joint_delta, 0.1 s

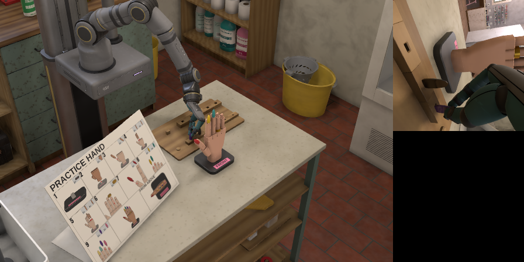R joints -23 54 5 100 -97 51 104, 533 86 49, 8 -57 -82, 99 -6 14, 0, tips 13 32 105, 14 44 106, 6 37 61. Torso joints 591. Base. Camera 1618 -879 1251, -57 52 -63, 67 74 0

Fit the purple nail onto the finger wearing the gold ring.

R502482502510506499490500t501507498i501497498m500500497
